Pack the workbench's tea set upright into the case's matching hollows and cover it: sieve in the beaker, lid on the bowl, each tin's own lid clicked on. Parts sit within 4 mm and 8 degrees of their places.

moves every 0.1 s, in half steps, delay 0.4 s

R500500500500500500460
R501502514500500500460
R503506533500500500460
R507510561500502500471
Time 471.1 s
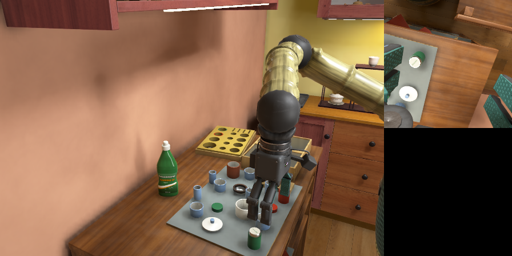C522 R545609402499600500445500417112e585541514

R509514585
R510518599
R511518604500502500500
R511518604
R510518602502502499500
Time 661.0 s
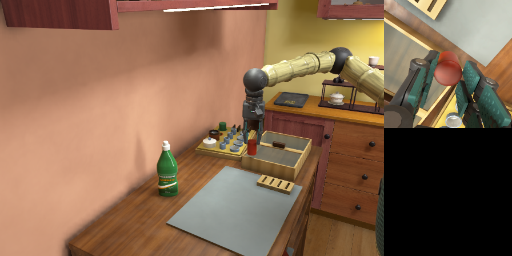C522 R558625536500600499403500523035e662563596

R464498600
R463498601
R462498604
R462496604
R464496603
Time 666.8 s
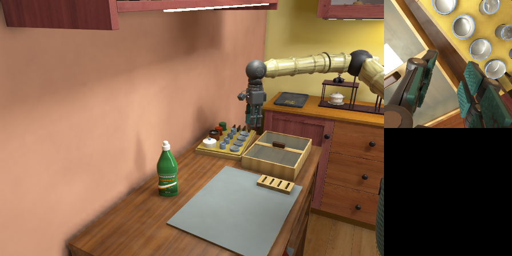C522 R570625579500600500486500599040e688568601

R541498462499536498500
R546496458500536500500
R549496456502536499500
R545504460499530498500e527506499
R537520466499522498500e522518503
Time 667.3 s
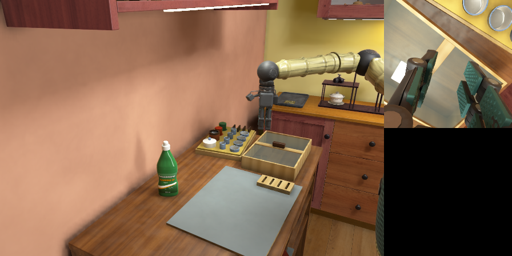C522 R579625571499600499518501598040e696567601

R524532479499514498500e512516503
R510536490
R502526496
R502512499
R500502500
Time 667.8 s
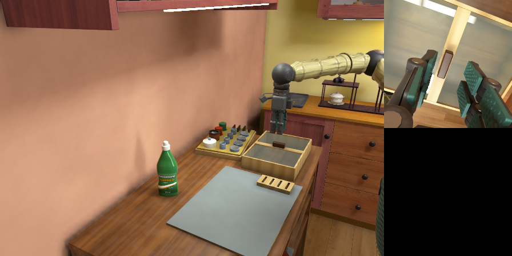C522 R592627559499600500549501587040e705568601

hold
hold
R498514497
R498530497
R498540497
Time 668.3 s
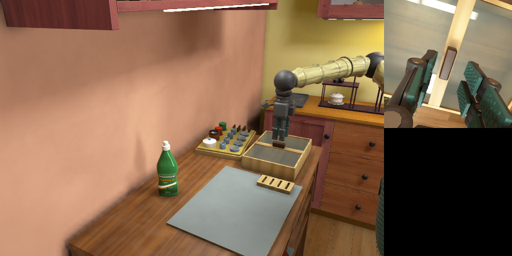C522 R594632558500600499552501586040e706570601

R499542498
R500526500
hold
hold
R499500498500500500467
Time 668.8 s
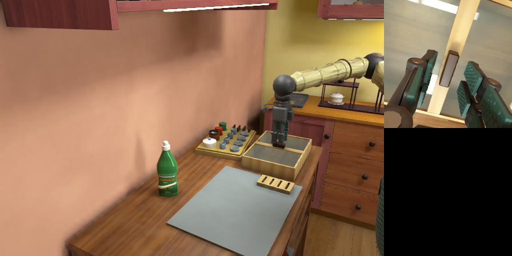C522 R593638558500600499552501586040e705571602

hold
hold
hold
hold
hold
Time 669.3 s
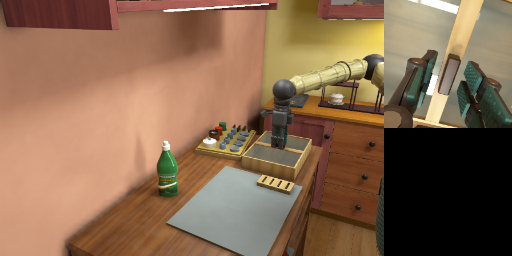C522 R593642558500600499551501586035e704572602

R502478499
R502458499
R499436498e505484496
R496422501e501478494
R488428507e493478495
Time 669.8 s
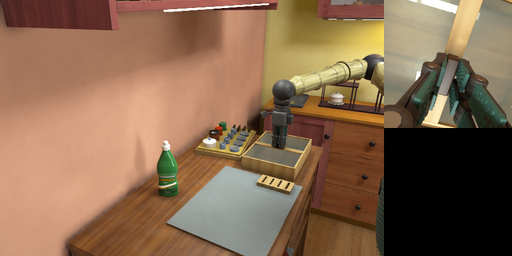C522 R593642558500600499551501586015e704572602

R474440518
R453460537501496502500
R433476553501494502500
R420484563500494500500
R416484564500494500500
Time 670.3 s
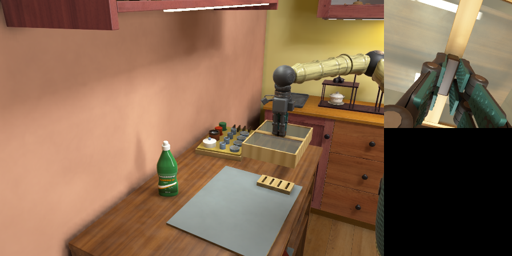C522 R593628558500600499551501586015e705568601

R416484564503494500500e432492495
R417482566504494502500e431494493
R415484567501492502500e430494492
R415484567501492502500e427494489
R420486563501494502500
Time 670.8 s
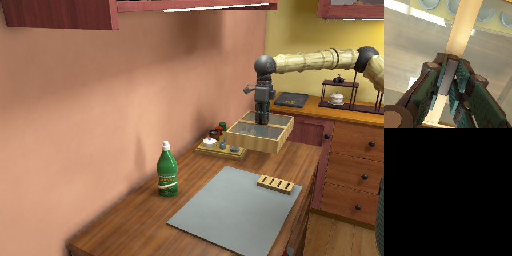C522 R574619573500600498547502588015e691563600

R426490558502496503500
R442506543
R464528526503498500500
R484554512
R495570504
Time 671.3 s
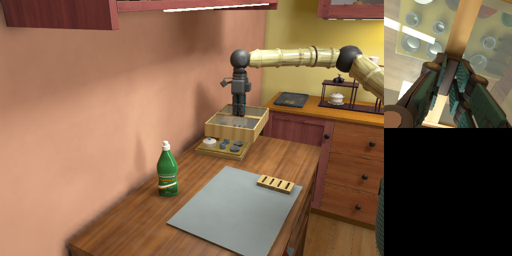C522 R552615592501600498540502591015e671562597

R500562500
R502540499
R502516499
hold
hold
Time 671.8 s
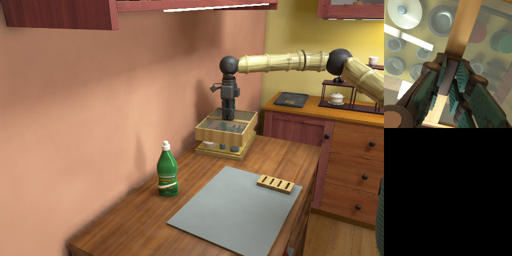C522 R543626599500600499539501592015e663566596

R500496497
hold
R500496497
R500496497
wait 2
R499500498500502500500
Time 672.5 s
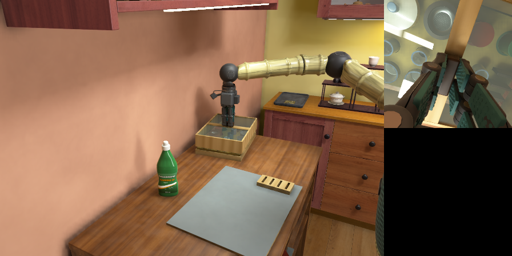C522 R543632599500600499539501592015e663568597

R499508498
R499514498
R499516498
R499508498
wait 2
R502498499500500500520
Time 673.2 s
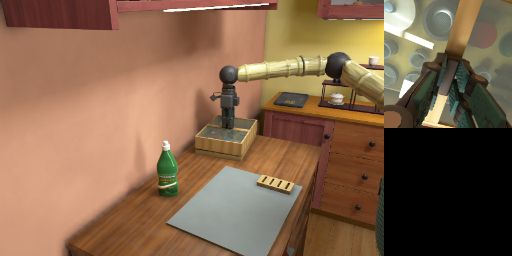C522 R543635599500600499540501592015e662569597

hold
hold
hold
R499498498
R499482498e503500500
R499462498500500500540
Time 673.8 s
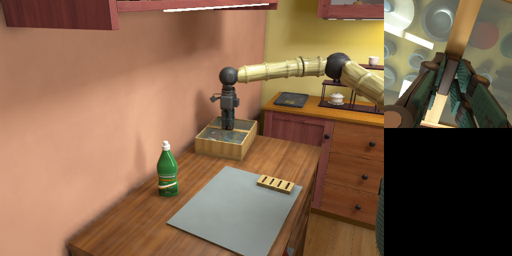C522 R543636599500600499539501592027e662569597

R500438500500500500540
R499418498500500500533
R500412497
R500418497
R500438500
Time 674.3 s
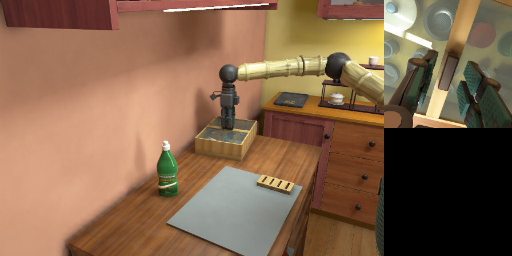C522 R543632599500600499539501592047e662569597

R499460498
R499482498
hold
hold
hold
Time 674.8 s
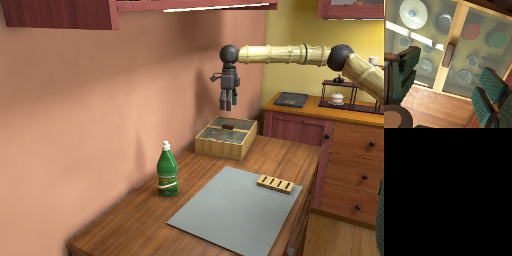C522 R543611599500600499539501592080e662560595

hold
R500498500
hold
R500500500
hold
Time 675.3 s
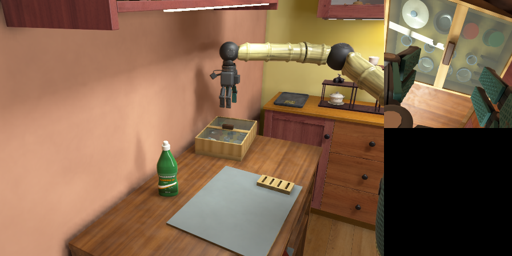C522 R543608599500600499539501592080e662559594

hold
hold
hold
hold
hold
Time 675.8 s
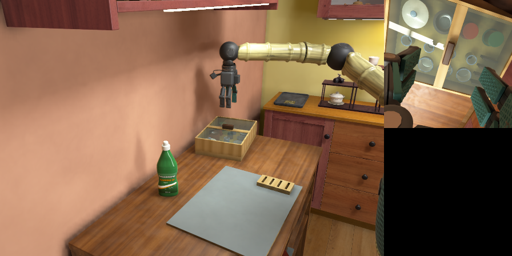C522 R543608599500600499539501592080e662559594

done
